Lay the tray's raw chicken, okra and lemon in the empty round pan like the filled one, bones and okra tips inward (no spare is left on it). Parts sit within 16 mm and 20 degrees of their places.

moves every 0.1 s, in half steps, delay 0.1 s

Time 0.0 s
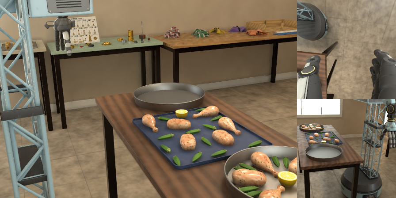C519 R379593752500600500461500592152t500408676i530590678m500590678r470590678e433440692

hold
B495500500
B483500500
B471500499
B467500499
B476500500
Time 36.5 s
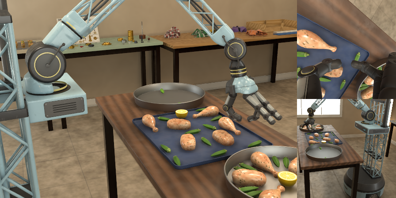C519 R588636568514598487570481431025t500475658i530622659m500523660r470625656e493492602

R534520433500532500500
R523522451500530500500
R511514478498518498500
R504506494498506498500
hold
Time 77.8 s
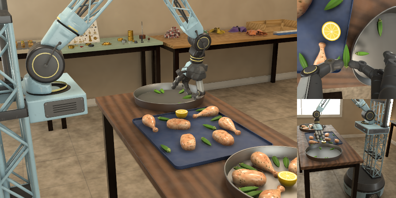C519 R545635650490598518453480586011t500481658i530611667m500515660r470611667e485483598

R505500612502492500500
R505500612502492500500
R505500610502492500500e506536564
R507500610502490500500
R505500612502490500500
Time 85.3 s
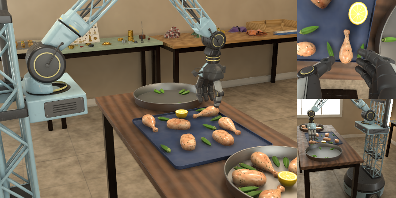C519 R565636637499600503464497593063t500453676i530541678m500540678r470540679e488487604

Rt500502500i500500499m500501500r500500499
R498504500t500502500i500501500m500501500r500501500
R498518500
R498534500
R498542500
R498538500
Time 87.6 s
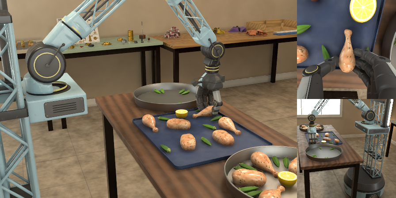C519 R565647637499600503464497593045t500467676i530527677m500535678r470530677e492493605

R500464502
R496438510500494500500
R491424524500486500500
R477432551500478500500
R468450579500472500500
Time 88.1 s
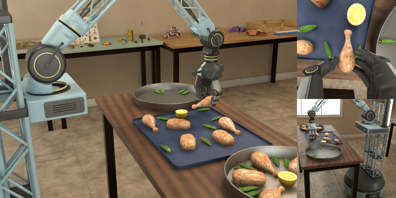C519 R564636639499600503460497592045t500466676i530527677m500534678r470530677e487487604

R462472599500470500500e475492541
R458490603500470502500
R456498605500470502500
R458500603500470500500
R458500605500470500500
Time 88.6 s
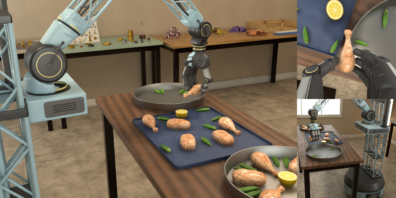C519 R553629667498600502435497576045t500466676i530527677m500534678r470530677e481485613

R459500605500470500500
R459500605500470500500
R457500605502468500500
R459498605502468500500
R458500603500470500500e489526552
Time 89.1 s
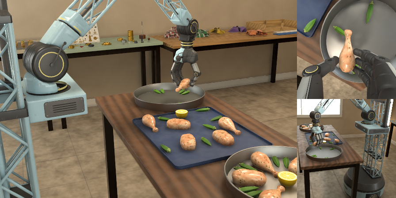C519 R542629692498600501417497556045t500466676i530527677m500534678r470530677e479489625

R458502603500470500500e487530556
R457504605502470500500
R460510599502470500500
R464516591502470500500
R472522571500470500500
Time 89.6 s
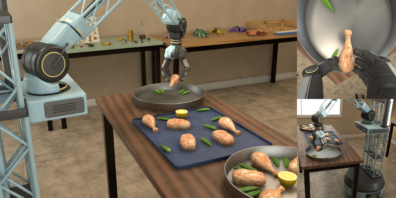C519 R530630722497600501404497528045t500466676i530527677m500534678r470530677e477498639

R479524549500472500500
R493516522502482500500
hold
hold
hold
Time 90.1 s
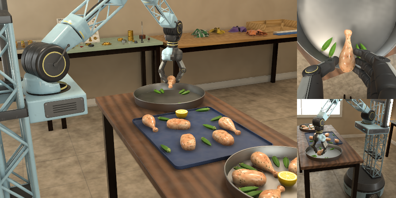C519 R527635731497600500401497512045t500466676i530527677m500534678r470530677e478505645

R500518500
R502538502
R502548502
R502540502
R502528500500500498500
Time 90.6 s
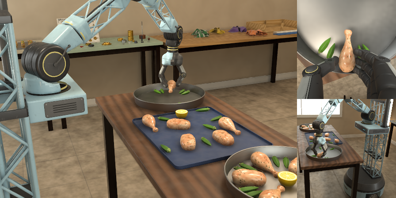C519 R527642731497600500401497512045t500466676i530527677m500534678r470530677e480509646

R502518498t500508498m500492498r500497500
R500508500t500503500m500497500r500499500
Rt500499500i500501500m500501500r500501500
R500500500
Rt500499500i500502500m500501500r500501500
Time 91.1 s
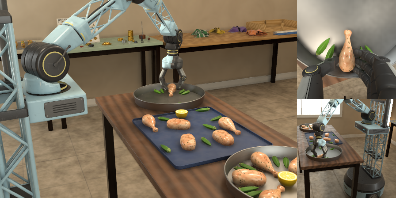C519 R527646731497600500401497512046t500466676i530527677m500535679r470530678e481512648

Rt500499500i500502500m500501500r500501500
Rt500496500i500504500m500503500r500504500
Rt500496500m500504500r500505500
Rr500504500
Ri500504501m500501500
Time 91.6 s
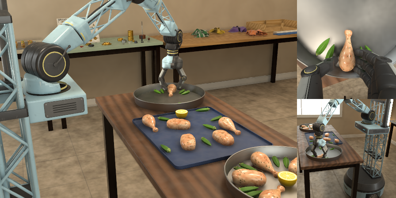C519 R527646731497600500401497512052t500463676i530531677m500538679r470534678e481512648

Ri500504501m500499500
R500498500i500504501m500497500r500501500
R500490500
R500480500i500502500
R498464498
R498450498
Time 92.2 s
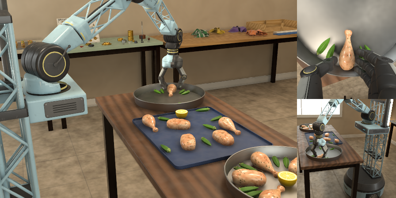C519 R527644731497600500401497512053t500461676i530536678m500537679r470536678e480511647

R500444500
R500450500
R500470500
hold
hold
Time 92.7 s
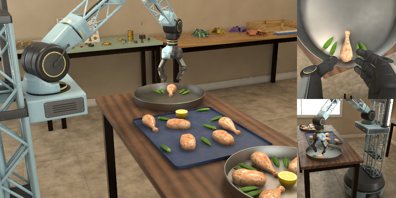C519 R527632731498600501401498512052t500461676i530537678m500537679r470537678e478504644

hold
R500498498i500501500r500501501
Rt500492503i500514503m500508502r500514503
Rt500474505i500541502m500525504r500541502
Rt500456503i500565493m500537503r500564493
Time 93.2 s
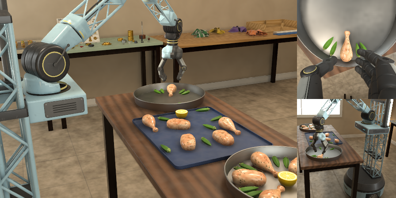C519 R527632731497600500401497512059t500458677i530543680m500540680r470543680e478504644

Rt500455498i500573477m500545497r500570479
Rt500466495i500548479m500533495r500545482
Rt500482495i500525484r500527483
Rt500491497i500510492m500507498r500512491
Rr500507494
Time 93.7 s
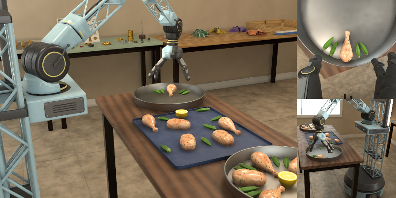C519 R527632731497600500401497512152t500410677i530621660m500590678r470619662e478504644

R502500498500502500500t500499499m500498500
R506500486500508502500t500504499m500494500
R511500472500512502500t500508500m500491500r500501499
R519500458500516502500t500510500m500490500
R523500445500516502500t500511500m500490500e505478474
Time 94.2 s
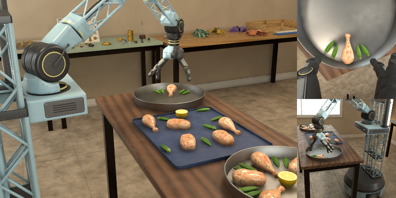C519 R529632727497600500402497518146t500414676i530625657m500583678r470624657e479503643

R526500433500516502500t500509500m500489500e507474466
R530500421500516502500t500507500m500489500e511474458
R534502417502516502500t500506500m500489500e513476454
R534502417500514502500t500506499m500489500
R534502419500514502500t500507499m500489500
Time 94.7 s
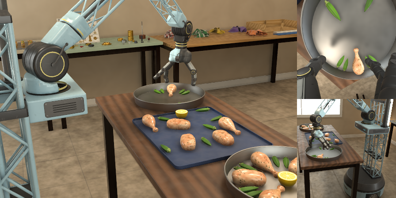C519 R537632708495600502406495533118t500425677i530625657m500567678r470625657e481497633

R534502417500516502500t500508499m500489500
R534504415500516502500t500508500m500489500
R534502417500516502500t500509500m500488500
R534502417500516502500t500509500m500488495
R534504417500516502500t500509500m500488490
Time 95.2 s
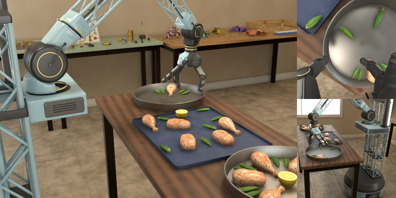C519 R545633688494600503411493545094t500435676i530625657m500552678r470625657e485493621

R534504417502516502500t500509500m500489486
R534504417502516502500t500509500m500490486
R534504415500516502500t500510500m500490491e511494462
R534504417500516502500t500510495m500490495e511496466
R534506419500514502500t500511490m500490499
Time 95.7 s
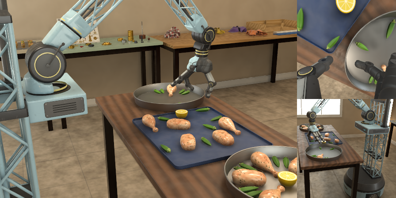C519 R554634666493600505419491558063t500447676i530625657m500533661r470625657e489490609

R534506417500514502500t500511485m500494499
R534508415502516502500t500511485m500495500
R534508417502516500500t500510490
R534510417500516500500t500508495
R532512421500516502500t500507499
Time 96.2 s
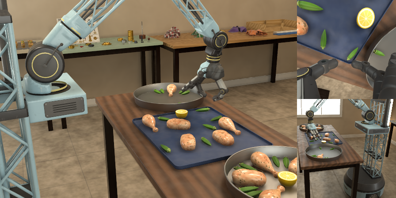C519 R565636642493599508429489569034t500466658i530625657m500523660r470625657e493490597

R528514427502516502500t500506501
R526514433502516500500t500506501
R521512447500516500500t500503500i500499501m500498499r500499501e510508482
R515510466500514502500t500503499i500497503m500495498r500495505e508508492
R508506482500508500500t500502500i500500499m500501500r500501500
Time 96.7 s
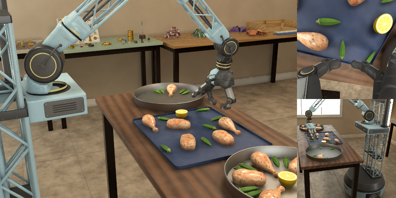C519 R572640625492599510440487579026t500473658i530624657m500522660r470624657e497492588

Ri500501499m500502501r500501499
Ri500502498
R500500502500500500500
R500504500r500503497
R498522498
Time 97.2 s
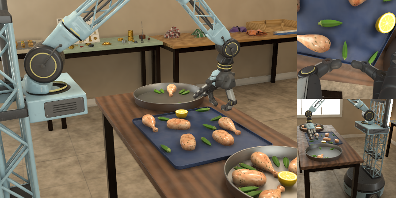C519 R572640623493599510442487581025t500475658i530625657m500523660r470622660e497493587

R494542498
R494550498
R496544498r500504496
R498534498
R500522500
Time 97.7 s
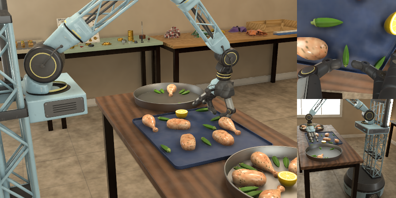C519 R571651623493599510442487581025t500475658i530625657m500523660r470622659e501498588

R500510500
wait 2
Rt500502500m500498500r500503497
Rt500505500m500495500
hold
Rt500504500m500495500
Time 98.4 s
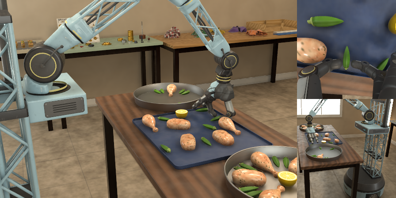C519 R571653623493599510442487581022t500476658i530625657m500521660r470621660e502499588

Rt500503500m500495500
Rt500503500m500495500
Rt500503500m500495500
Rt500500499i500499501m500498499r500503497
Ri500494505m500497497r500500499
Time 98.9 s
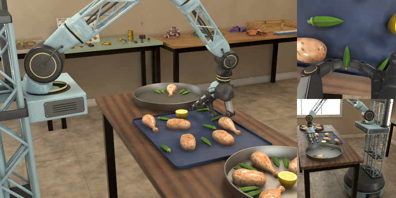C519 R571653623493599510442487581012t500480659i530625657m500516661r470621660e502499588

Ri500493506r500498501
Rt500502499i500493506m500497499r500498501
Ri500493506
Ri500494504r500502498
Ri500497502r500503498
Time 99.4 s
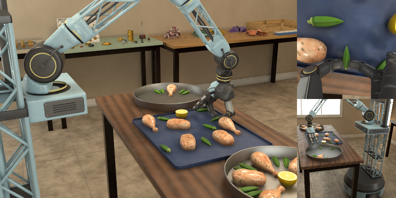C519 R571653623493599511442487580012t500480658i530616664m500515660r470614666e502499588

Ri500500499
Ri500498501
hold
hold
R500498500
R500492500
